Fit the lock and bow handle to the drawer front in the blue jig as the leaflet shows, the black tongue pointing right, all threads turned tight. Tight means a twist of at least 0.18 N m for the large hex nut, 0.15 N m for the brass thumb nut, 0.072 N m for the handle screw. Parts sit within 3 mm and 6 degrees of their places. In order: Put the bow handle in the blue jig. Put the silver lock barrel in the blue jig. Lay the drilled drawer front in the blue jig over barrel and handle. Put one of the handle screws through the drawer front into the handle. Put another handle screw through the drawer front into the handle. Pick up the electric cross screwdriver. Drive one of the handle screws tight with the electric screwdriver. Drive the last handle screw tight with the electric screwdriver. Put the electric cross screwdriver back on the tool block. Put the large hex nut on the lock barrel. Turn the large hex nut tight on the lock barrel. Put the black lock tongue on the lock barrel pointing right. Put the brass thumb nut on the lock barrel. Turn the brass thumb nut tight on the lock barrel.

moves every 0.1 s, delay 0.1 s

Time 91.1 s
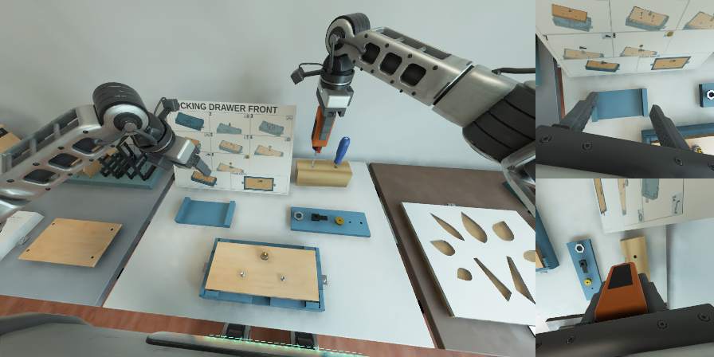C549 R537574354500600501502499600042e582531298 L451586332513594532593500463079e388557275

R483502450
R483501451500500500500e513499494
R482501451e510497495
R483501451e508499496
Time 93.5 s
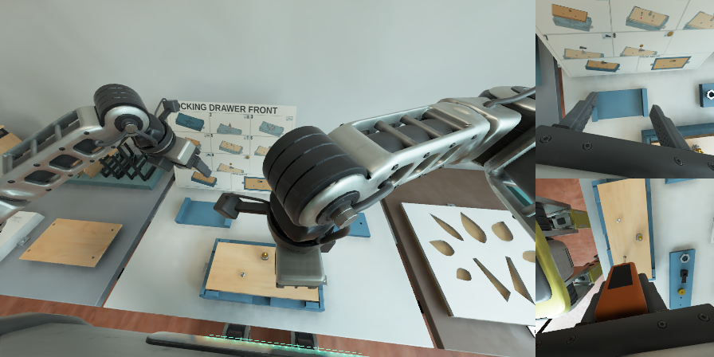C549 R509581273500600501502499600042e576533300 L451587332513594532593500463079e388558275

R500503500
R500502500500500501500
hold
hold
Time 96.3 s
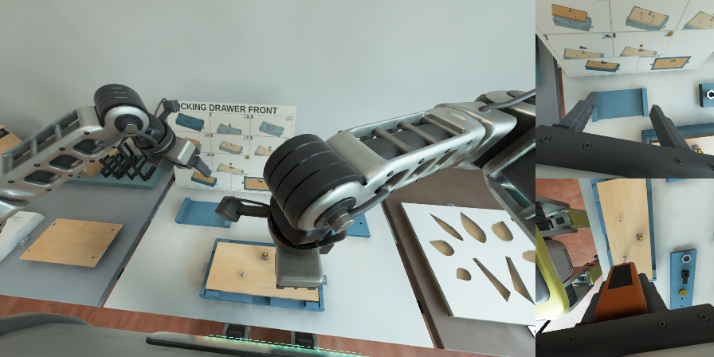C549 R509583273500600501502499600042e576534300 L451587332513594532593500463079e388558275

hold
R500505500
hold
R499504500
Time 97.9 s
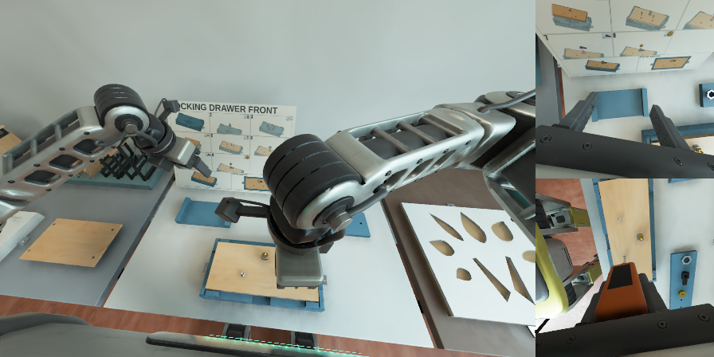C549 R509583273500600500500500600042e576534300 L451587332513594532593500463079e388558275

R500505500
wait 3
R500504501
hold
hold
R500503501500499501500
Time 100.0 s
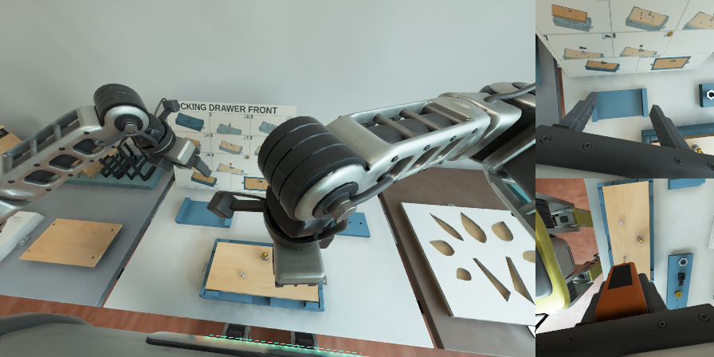C549 R507578273500600500497500600042e574531300 L451587332513594532593500463079e388558275

R450501505
R453501505
R470500503
R489500501
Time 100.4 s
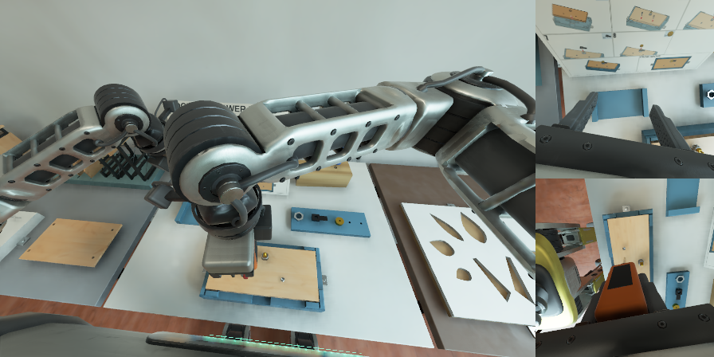C549 R487577275501600500497500600042e552529302 L451587332513594532593500463079e389558275

hold
hold
hold
hold
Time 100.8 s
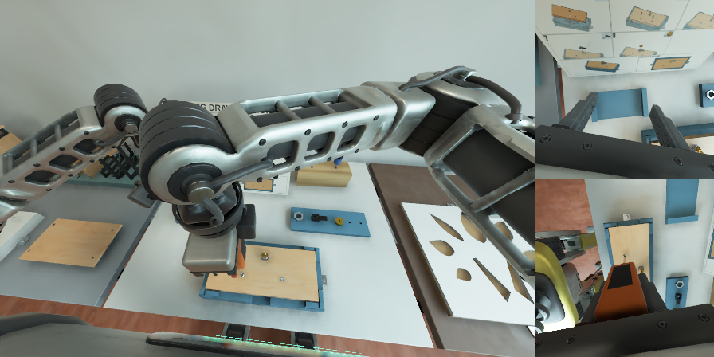C549 R486578276500600500497500600042e552529302 L451587332513594532593500463079e388558275

R500502500
R500506500
R499508500
R499507500
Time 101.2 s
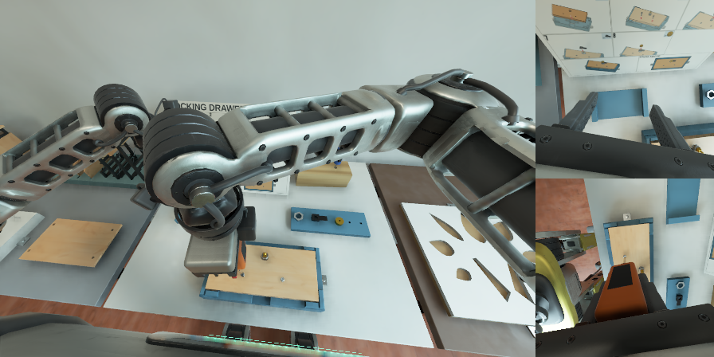C549 R486579276500600500497500600042e552530302 L451587332513594532593500463079e388558275

R500505500
R500504500
R500503500
R500502500
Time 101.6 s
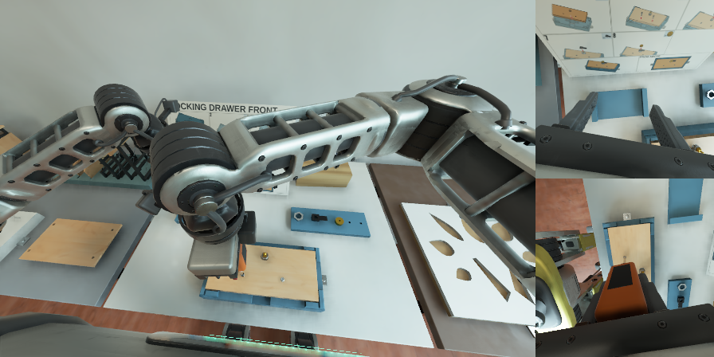C549 R486582276500600500497500600042e552531302 L451587332513594532593500463079e388558275

R500502500
hold
hold
hold
R500503501
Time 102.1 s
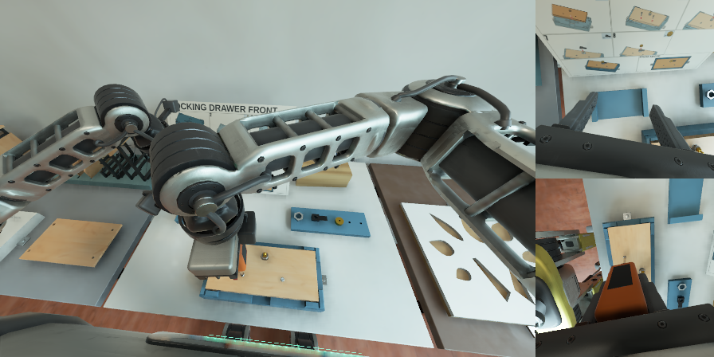C549 R486582276500600500497500600042e552532302 L451587332513594532593500463079e388558275

R500504501
hold
R499505500
hold
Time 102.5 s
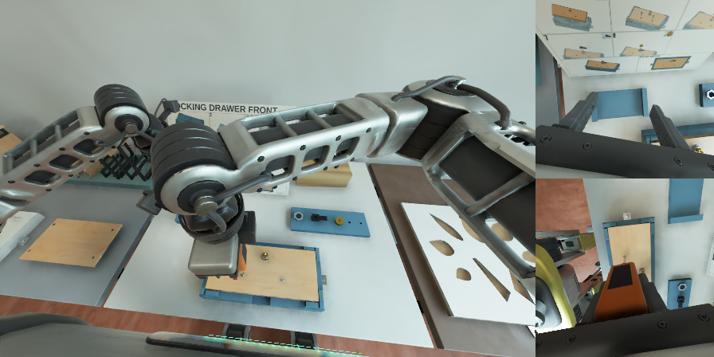C549 R486582276500600500497500600042e552532302 L451587332513594532593500463079e388558275

hold
hold
hold
hold
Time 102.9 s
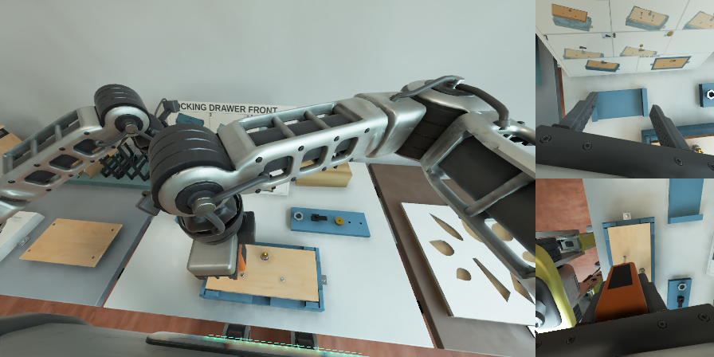C549 R485582276501600500497500600042e552532302 L451587332513594532593500463079e388558275

hold
hold
R500505501
hold
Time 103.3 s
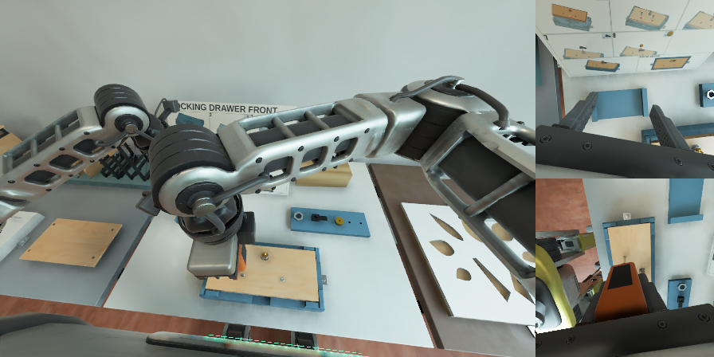C549 R485582276501600500497500600042e552532302 L451587332513594532593500463079e388558275

hold
hold
hold
hold
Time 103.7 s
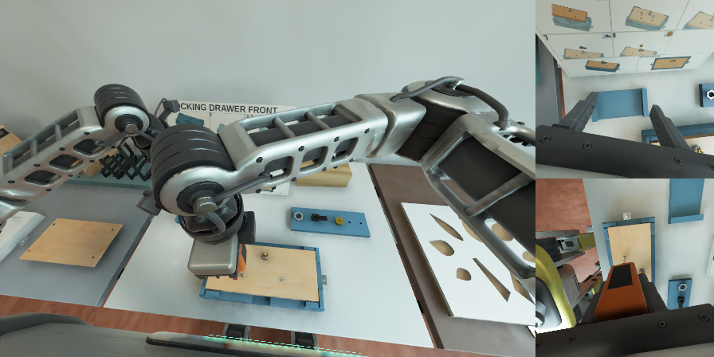C549 R485582276500600500497500600042e552532302 L451587332513594532593500463079e388558275

R500505500
hold
hold
hold
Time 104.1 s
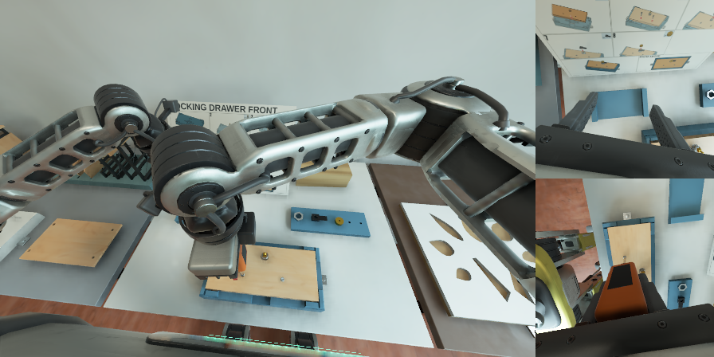C549 R485583276500600500497500600042e552532302 L451587332513594532593500463079e388558275

hold
R500505500
hold
hold
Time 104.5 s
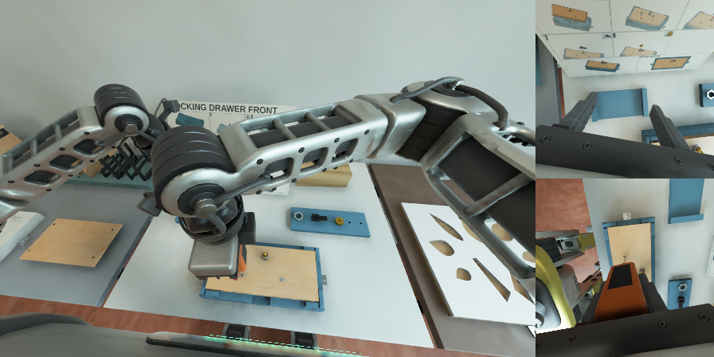C549 R485583276500600500497500600042e552532302 L451587332513594532593500463079e388558275

hold
hold
R500505501
hold
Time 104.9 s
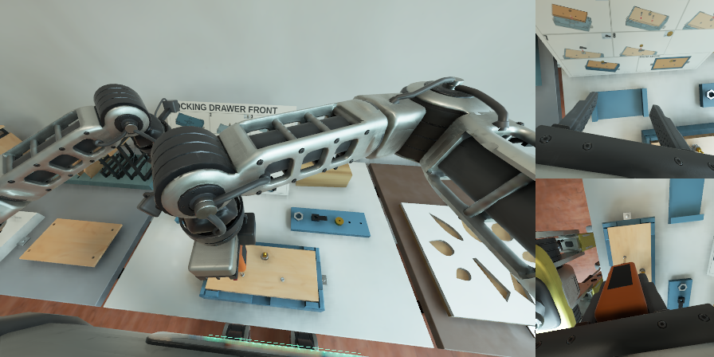C549 R485583276500600500497500600042e552532302 L451587332513594532593500463079e388558275

hold
hold
hold
R500505500
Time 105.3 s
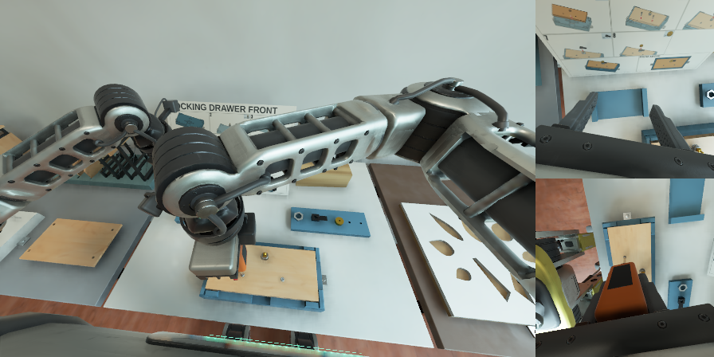C549 R485583276500600500497500600042e552532302 L451587332513594532593500463079e388558275

hold
hold
hold
hold
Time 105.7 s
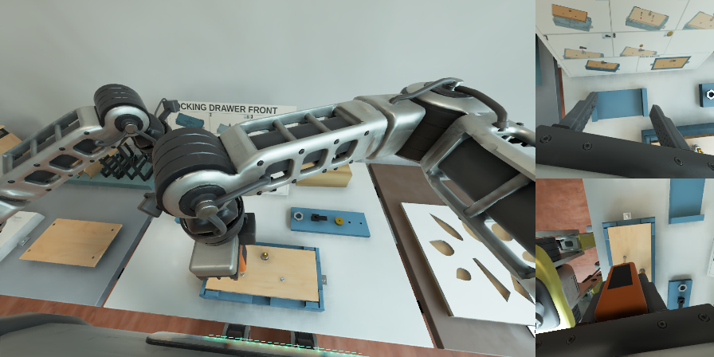C549 R485583276500600500496500600042e552532302 L451587332513594532593500463079e388558275

hold
hold
hold
hold
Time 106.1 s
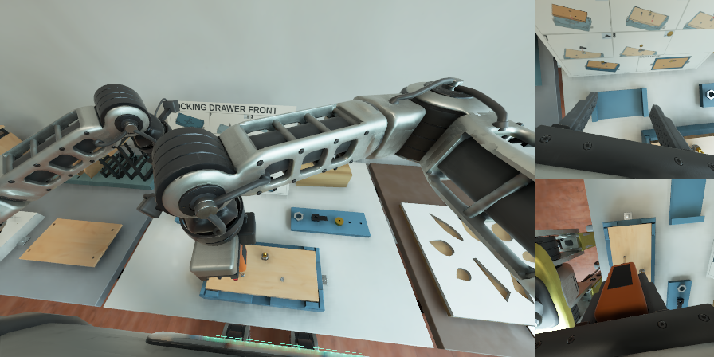C549 R485583276500600500495500600042e552532302 L451587332513594532593500463079e388558275

hold
R500504500500499501500
R500503500500497501500
R500502501
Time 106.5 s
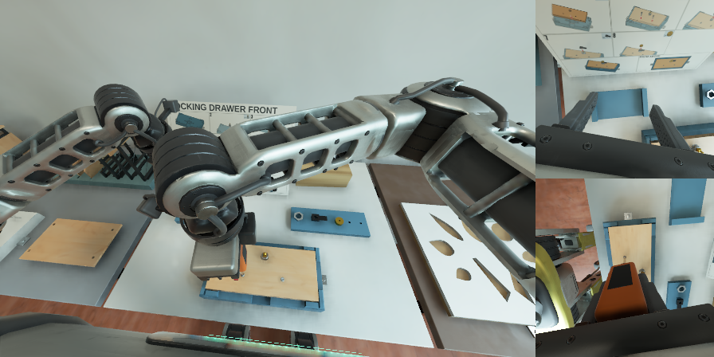C549 R486583276500600500494500600042e552532302 L451587332513594532593500463079e388558275

R499500501500499500500
R499498500
R500496500
R500496500
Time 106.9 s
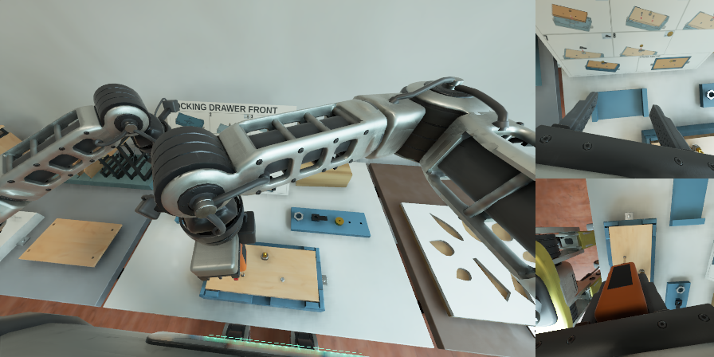C549 R485583275501600500492500600042e552532302 L451587332513594532593500463079e388558275

hold
hold
R502488504
R507479510
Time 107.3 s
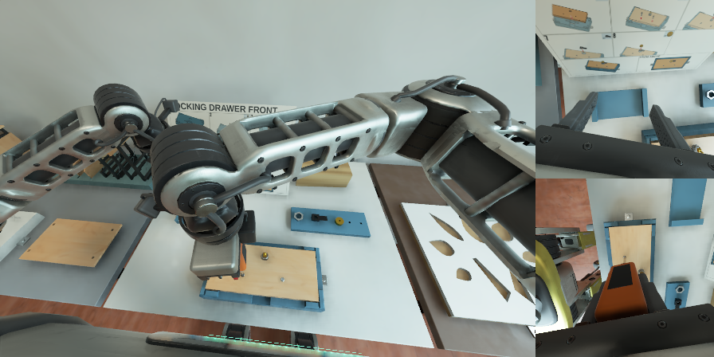C549 R486582276500600500492500600042e552532302 L451587332513594532593500463079e388558275

R516483524
R524493537500501500500
R528498544500502500500
R528499545500502500500
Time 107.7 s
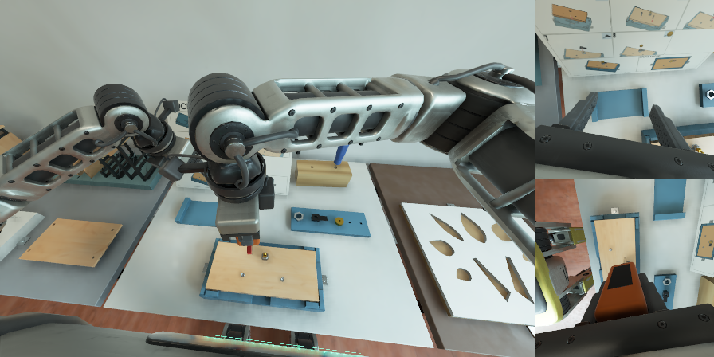C549 R495576290500600500494500600042e565529302 L451587332513594532593500463079e388558275

R528498544
R528498544500501500500
R528498544500502500500
R528498544
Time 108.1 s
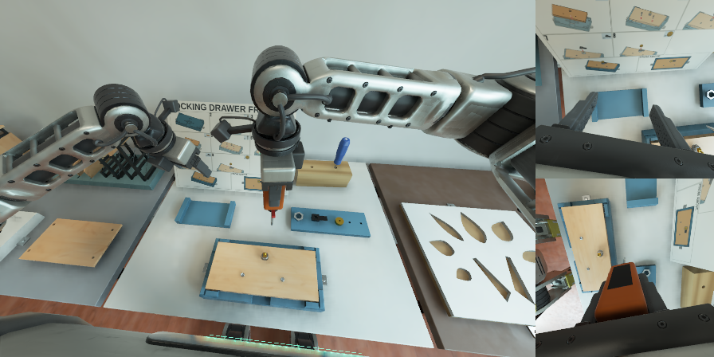C549 R505576307500600500495500600042e575529300 L451587332513594532593500463079e388558275

R528497544
R528497545501501500500
R528498545501502500500
R528498544
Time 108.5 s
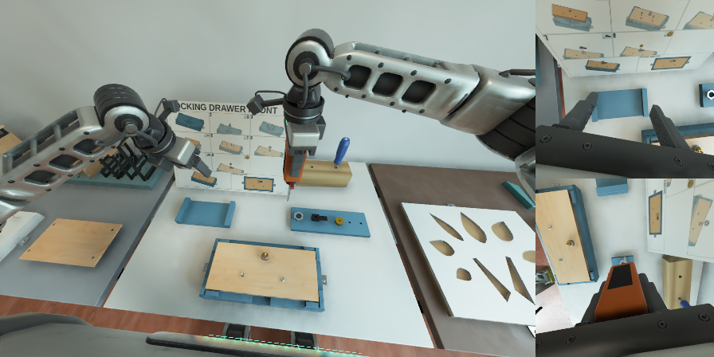C549 R517575326500600500497500600042e582529298 L451587332513594532593500463079e388558275

R528498544500502499500
R528497544
R527498544501501500500
R527498544501501500500
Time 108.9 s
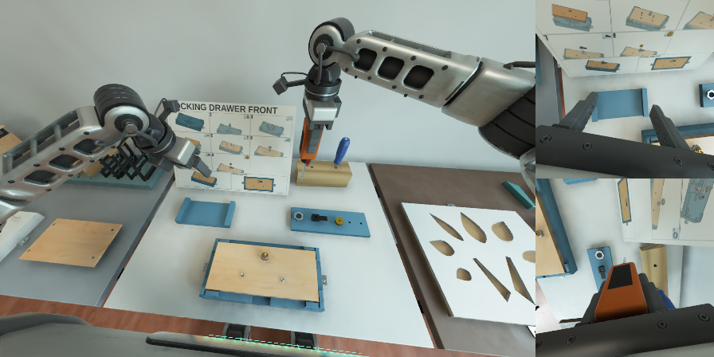C549 R531575347500600500500500600042e582528298 L451587332513594532593500463079e388558275

R528498544501502500500
R525497541
R515498526
hold
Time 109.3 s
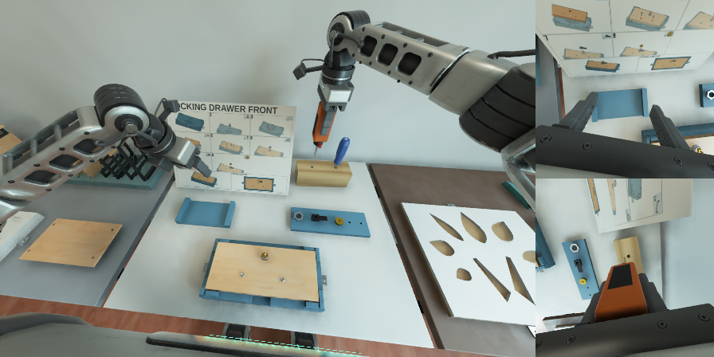C549 R541574362500600500502500600042e577526299 L451587332513594532593500463079e388558275

R499499501
hold
hold
R499505499
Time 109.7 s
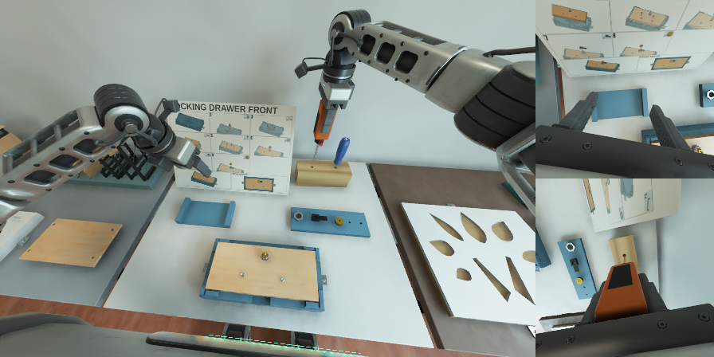C549 R541574363500600501502499600042e575526300 L451587332513594532593500463079e388558275

R499512499
R500515499
R500514500
R500516500
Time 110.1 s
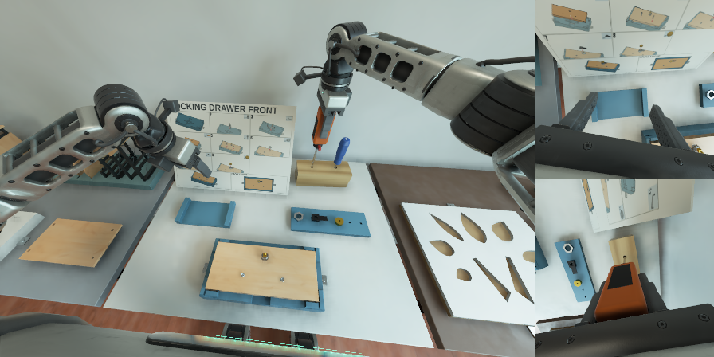C549 R541579363500600501502499600042e575528300 L451587332513594532593500463079e388558275

R501521500
R501526500
R501528500
R500524500
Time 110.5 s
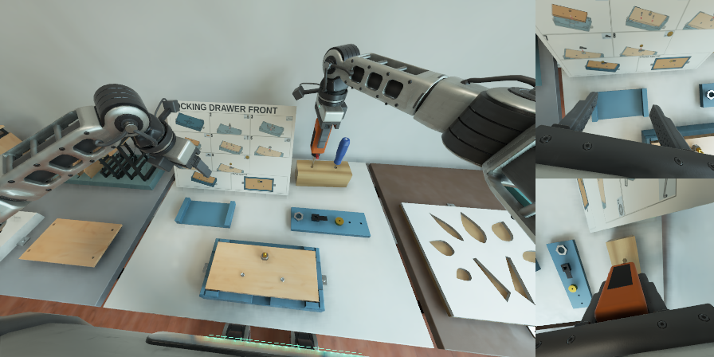C549 R541589363500600500502500600042e575533300 L451587332513594532593500463079e388558275

R500517500
R500508500
hold
hold
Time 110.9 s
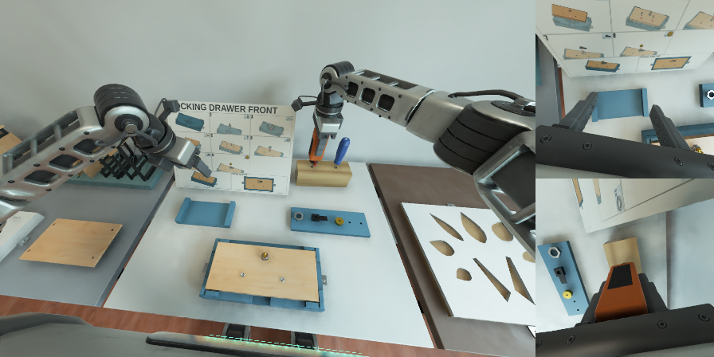C549 R541596363500600500502500600042e575537299 L451587332513594532593500463079e388558275

R500499500500500500520
hold
hold
hold
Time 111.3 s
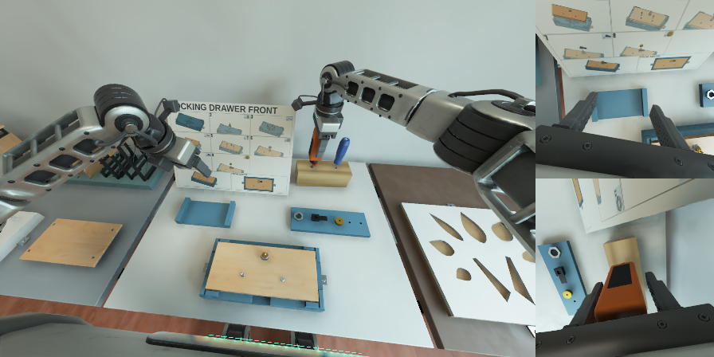C549 R541596364500600501502500600062e575537300 L451587332513594532593500463079e388558275

hold
hold
R499478499
R499456499
R500445499
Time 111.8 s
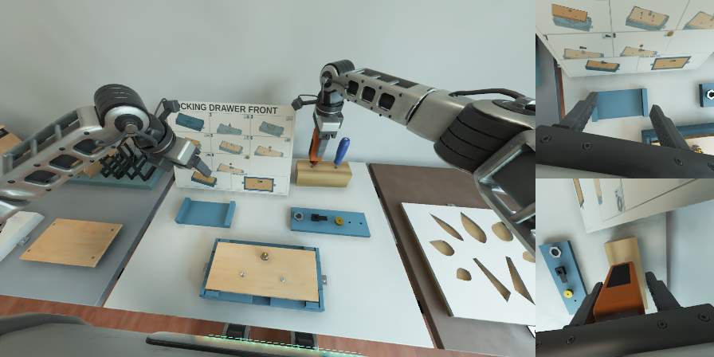C549 R541593363500600500502500600062e575535299 L451587332513594532593500463079e388558275

R500449497499502500484
R496463489499510500500
R491480479500519500500
R489493469500524500500
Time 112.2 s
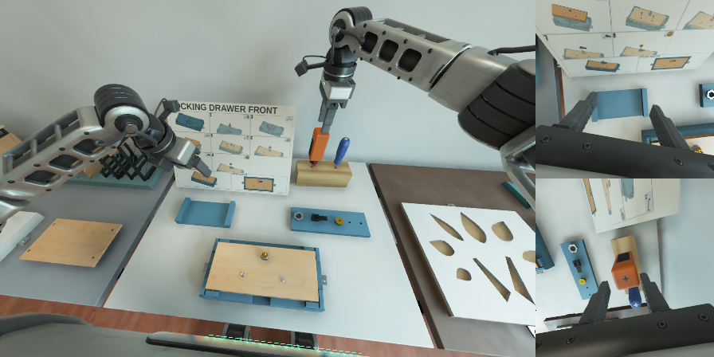C549 R540572361500600500508500600046e577525299 L451587332513594532593500463079e388558275

R488498463499525500500
R485503458499525500500
R484508457499525500500
R486517460499525500500
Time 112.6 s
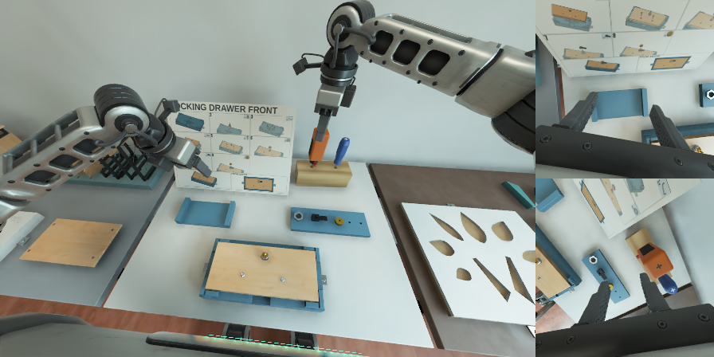C549 R535570346500600500542500591046e586526296 L451587332513594532593500463079e388558275

R488525466499525500500
R490534474499524501500
R492540480500523500500
R494546483500523500500
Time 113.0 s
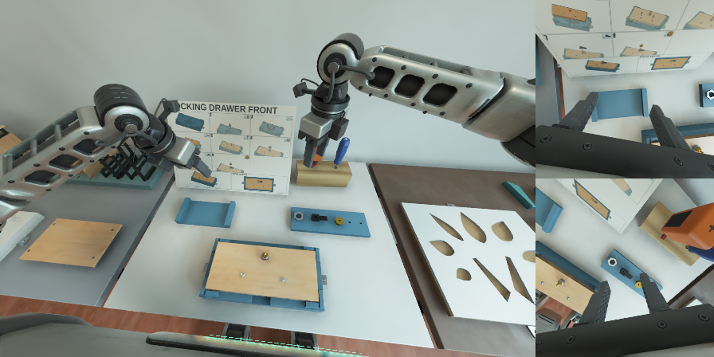C549 R530580332500600500571500570046e591531294 L451587332513594532593500463079e388558275

R494550485500523500500
R495552487499523500500
R495551487500522500500
R495551487500522500500
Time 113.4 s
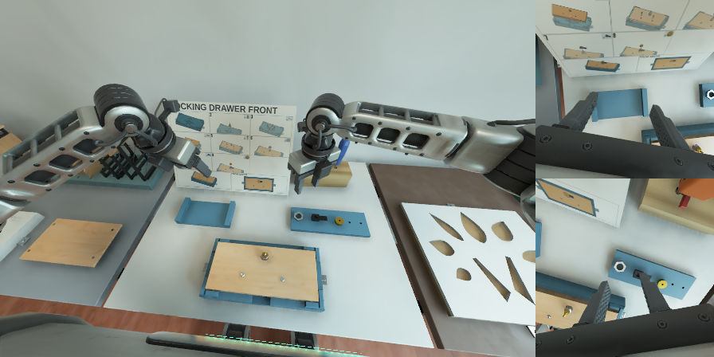C549 R527601325500600499591500542046e591542292 L451587332513594532593500463079e388558275

R495548487500521501500
R497530492500514501500
R499510498
hold
